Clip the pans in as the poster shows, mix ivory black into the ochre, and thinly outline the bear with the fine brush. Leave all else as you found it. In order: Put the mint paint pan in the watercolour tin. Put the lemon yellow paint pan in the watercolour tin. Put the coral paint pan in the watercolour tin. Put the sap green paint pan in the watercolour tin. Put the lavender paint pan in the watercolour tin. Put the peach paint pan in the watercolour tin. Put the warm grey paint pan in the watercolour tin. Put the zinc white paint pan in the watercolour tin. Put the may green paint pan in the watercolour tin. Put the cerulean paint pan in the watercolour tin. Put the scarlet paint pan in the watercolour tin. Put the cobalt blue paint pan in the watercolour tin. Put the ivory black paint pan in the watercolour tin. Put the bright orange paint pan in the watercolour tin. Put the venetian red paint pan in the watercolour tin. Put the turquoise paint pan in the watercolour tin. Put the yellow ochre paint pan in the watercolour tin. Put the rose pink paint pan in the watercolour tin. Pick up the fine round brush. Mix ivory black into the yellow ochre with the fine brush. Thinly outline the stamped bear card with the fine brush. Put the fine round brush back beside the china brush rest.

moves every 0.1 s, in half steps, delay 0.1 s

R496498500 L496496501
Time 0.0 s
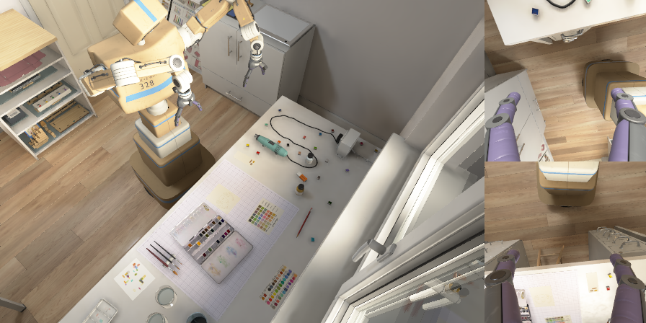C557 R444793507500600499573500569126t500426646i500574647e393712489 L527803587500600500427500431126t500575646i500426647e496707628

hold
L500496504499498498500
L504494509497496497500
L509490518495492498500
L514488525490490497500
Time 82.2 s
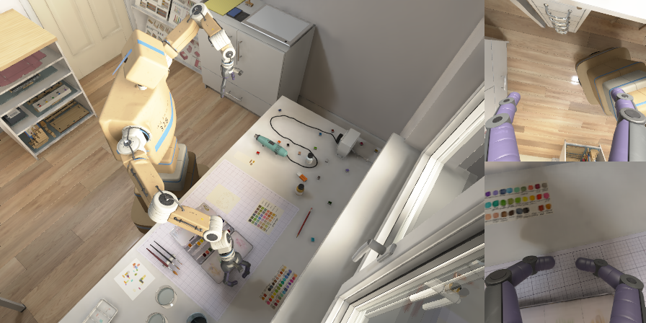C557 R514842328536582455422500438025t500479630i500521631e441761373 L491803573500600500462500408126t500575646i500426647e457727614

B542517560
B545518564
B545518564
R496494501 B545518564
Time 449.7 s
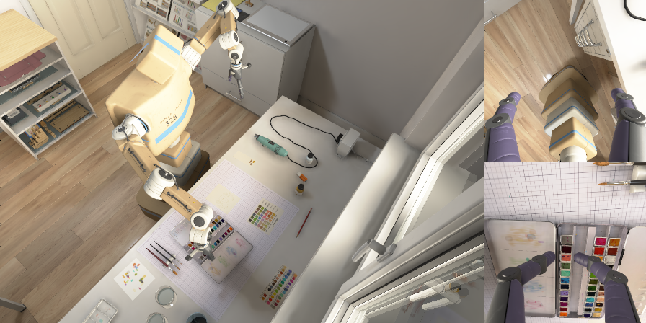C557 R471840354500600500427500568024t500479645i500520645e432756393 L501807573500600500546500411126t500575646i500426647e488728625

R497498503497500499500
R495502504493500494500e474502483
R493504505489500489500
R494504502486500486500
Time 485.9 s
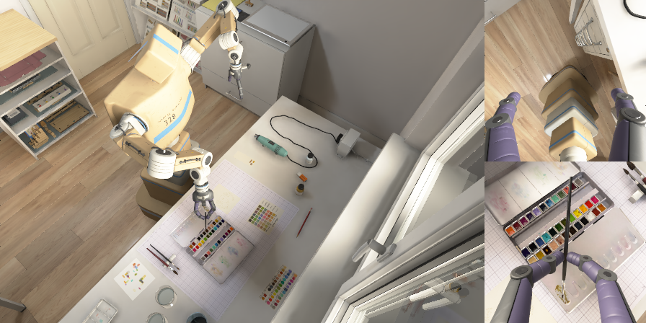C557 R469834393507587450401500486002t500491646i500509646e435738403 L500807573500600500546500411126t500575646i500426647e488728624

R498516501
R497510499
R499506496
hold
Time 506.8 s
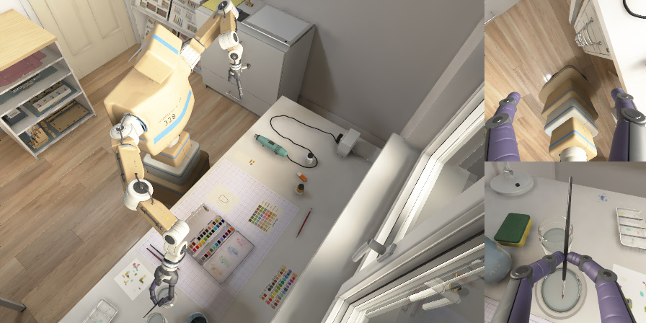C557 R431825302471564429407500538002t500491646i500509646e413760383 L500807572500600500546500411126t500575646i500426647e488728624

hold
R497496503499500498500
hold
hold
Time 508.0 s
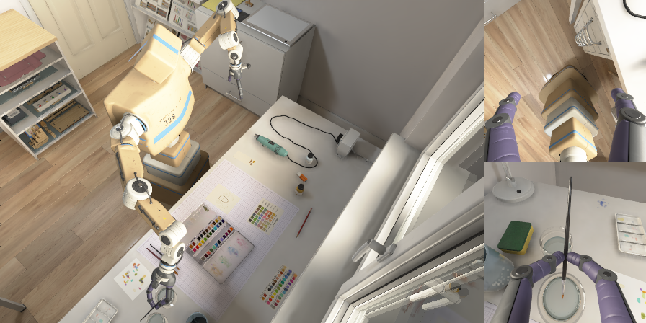C557 R430818298471564429407500538002t500491646i500509646e413757383 L500807572500600500546500411126t500575646i500426647e488728624

R492464518503514480500
R497486536504520473500
R498500544505524470500
R500508548507526469500
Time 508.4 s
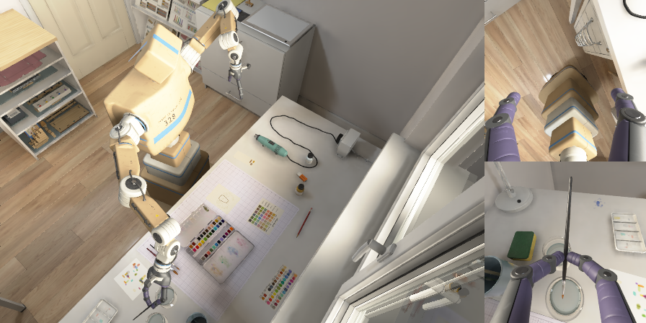C557 R429811299474569433411511545002t500491646i500509646e409752382 L500807572500600500546500411126t500575646i500426647e488728624

R500510548507526469500
R498512548508528471500
R498512548508528471500
R498510548508530471500e480496497
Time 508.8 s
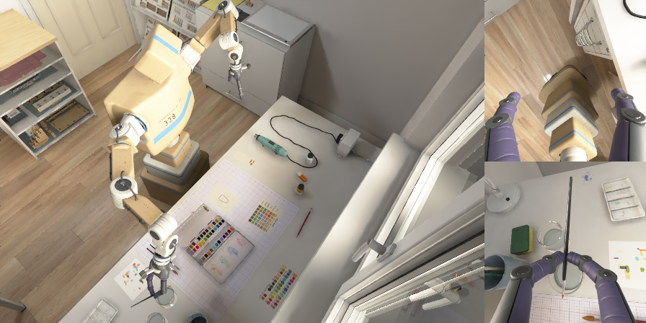C557 R429814309478577440425526561002t500491646i500509646e403751380 L500807572500600500546500411126t500575646i500426647e488728624

R497510546509530473500e487488499
R497510546511530474500e486482501
R499510546511528474500e485484500
R499510546509530475500e487482501
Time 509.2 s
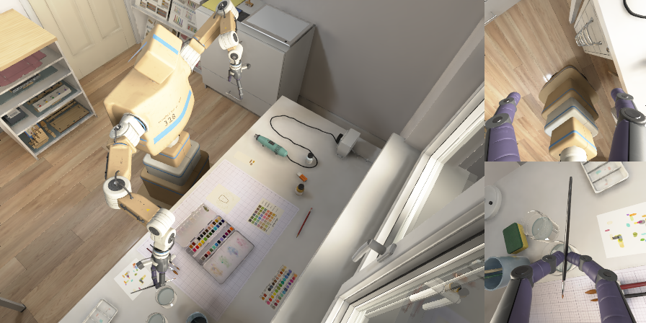C557 R429817318482584449446535576002t500491646i500509646e398749380 L500807572500600500546500411126t500575646i500426647e488728624

R499512546510532477500e486488501
R500510548512532476500i500491496e485492500
R499510546513532478500e485496500
R499510546513532480500e485498500
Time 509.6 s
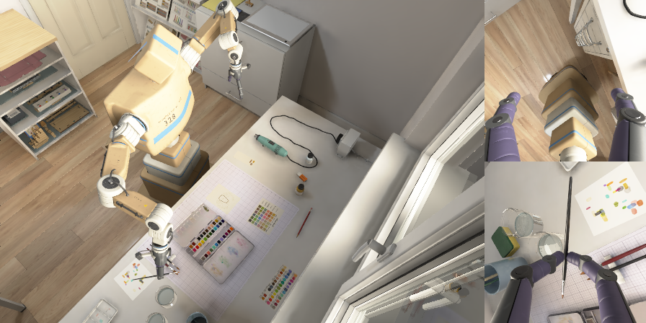C557 R430820327487590458470537588002t500491646i500509646e393747380 L500807572500600500546500411126t500575646i500426647e488728624

R499510546513532480500e487498499
R499510546512532480500e480498499
R499512546512532480500e482502499
R499510546514532481500e487502499
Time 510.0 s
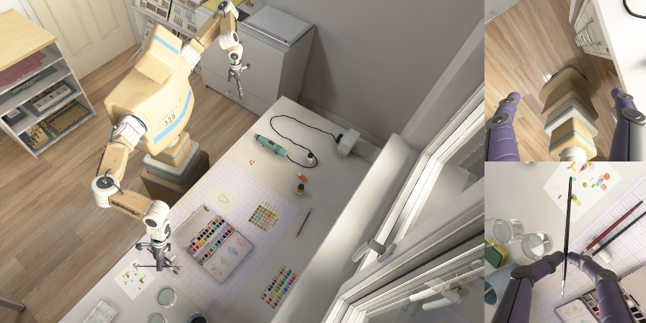C557 R430823336492594468497532595002t500491646i500509646e388747380 L500807572500600500546500411126t500575646i500426647e488728624

R498510544515534483500
R499512541515534483500
R499516541516534485500
R498522539516534487500
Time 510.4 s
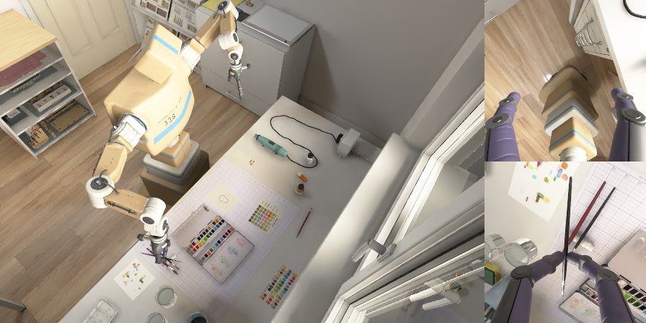C557 R430826345498597478523522595002t500491646i500509646e384748379 L500807572500600500546500411126t500575646i500426647e488728624

R500528537516534487500
R497540531516534487500
R499546524514532488500
R497546514513526490500
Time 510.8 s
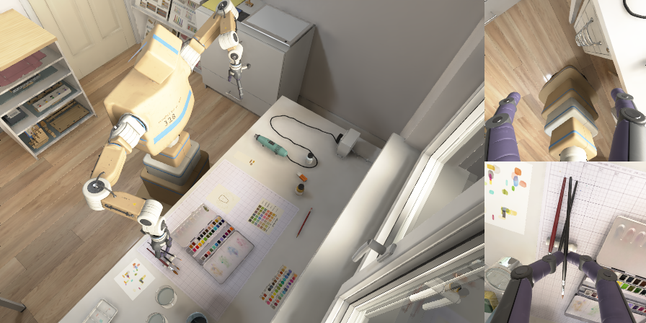C557 R430833353503599489547509588002t500491646i500509646e380752379 L500807572500600500546500411126t500575646i500426647e488728624

R499538507510518494500
R499520503
hold
hold
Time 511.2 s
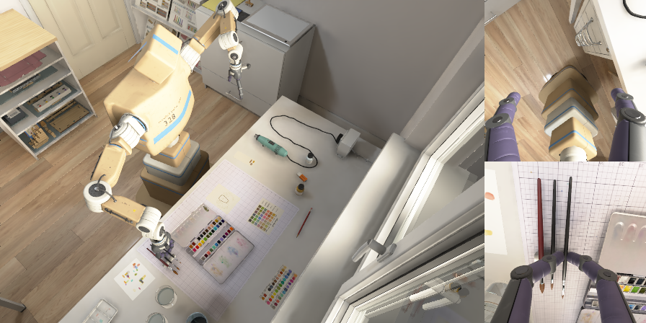C557 R430841355506600495559500581002t500491646i500509646e380756378 L500807572500600500546500411126t500575646i500426647e488728624

hold
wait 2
R500496504500502500500
hold
hold
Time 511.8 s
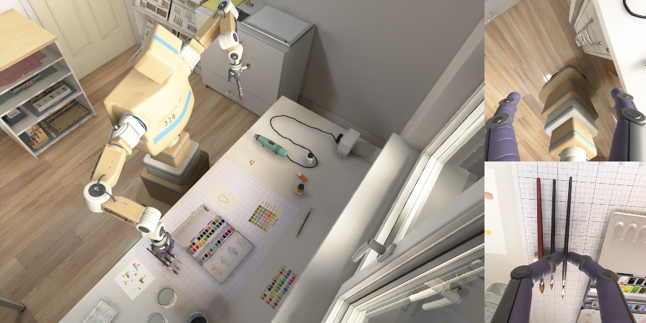C557 R430841355506600495559500581002t500491646i500509646e379756378 L500807572500600500546500411126t500575646i500426647e488728624

hold
R501502504493500503500
R501508504484500509500
R501512504481502512500
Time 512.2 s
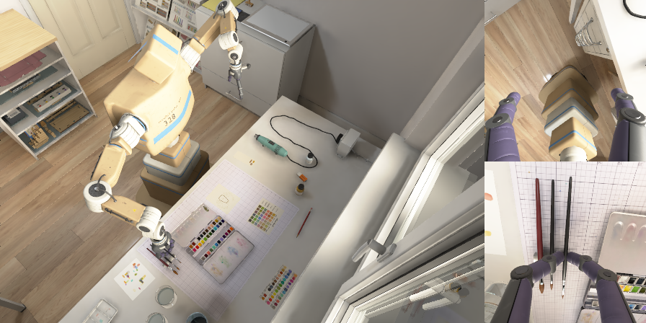C557 R430841355505600494559502580001t500491646i500509646e380756378 L500807572500600500546500411126t500575646i500426647e488728624

R501514504484502513500
R500512504490502508500
R499510503495500504500
R499506503
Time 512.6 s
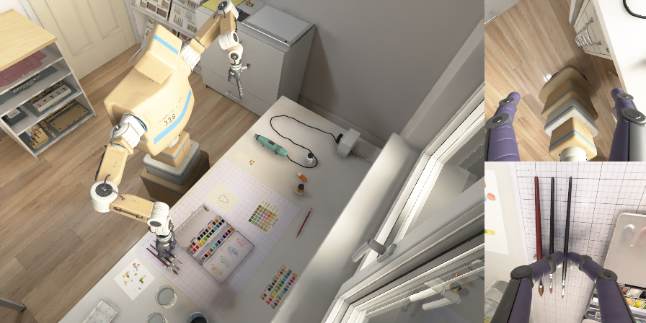C557 R431844355497599483559515579001t500491646i500509646e385755378 L500807572500600500546500411126t500575646i500426647e488728624

R499502503t500505498i500493497
R500500504t500502499i500498499
R501498504t500499500i500501500
Rt500497500i500503500
